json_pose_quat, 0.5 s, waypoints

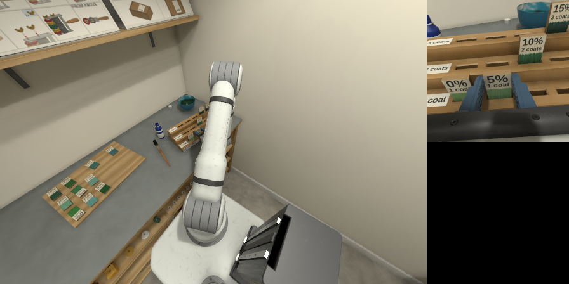R 413 -388 917, 92 -19 -34, -20 -98 0, 39. Base. Camera -32 87 1574, 37 -53 -76, -82 -57 0
{"arm": {"position": [0.413, -0.388, 0.917], "rotation": [0.057, 0.815, -0.081, 0.571], "gripper": 0.039}, "base": [0.000, 0.000, 0.000]}

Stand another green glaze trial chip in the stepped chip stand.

{"arm": {"position": [0.413, -0.388, 0.913], "rotation": [0.059, 0.814, -0.078, 0.573], "gripper": 0.030}}
